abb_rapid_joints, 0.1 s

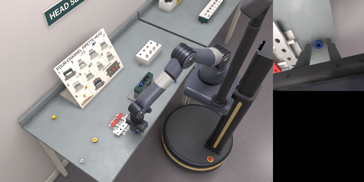R joints -72 64 57 -1 60 -19, 244 559 22, 1 -1 -100, -100 -2 -1, 38. Torso joints 549. Base. Camera -124 1115 1262, 34 -51 -79, -83 -56 1
MoveAbsJ [-72.0,63.7,56.8,-0.6,59.5,-18.9], vmax, fine, tool0;
g_MoveTo 38.4;
Set_torso [549.3];
Set_base [0.0,0.0,0.0];

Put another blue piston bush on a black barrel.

MoveAbsJ [-71.9,64.0,56.8,-0.6,59.2,-19.0], vmax, fine, tool0;
